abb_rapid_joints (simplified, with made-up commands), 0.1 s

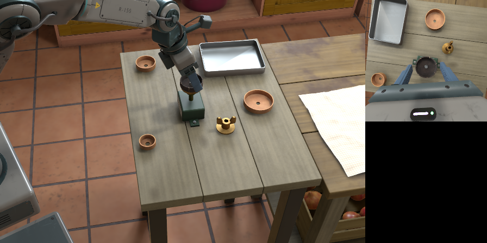R joints 41 29 43 101 -33 40 26, 625 -88 122, 34 -6 -94, -16 -99 0, 72. Torso joints 453. Camera 126 -851 934, 36 58 -73, 85 -52 1
MoveAbsJ [41.4,28.7,43.2,101.4,-33.2,40.0,26.2], v10, fine, tool0;
g_MoveTo 72.4;
Set_torso [452.6];

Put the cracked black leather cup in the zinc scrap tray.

MoveAbsJ [40.7,29.3,42.2,102.2,-34.1,38.6,27.1], v80, fine, tool0;
g_MoveTo 69.4;
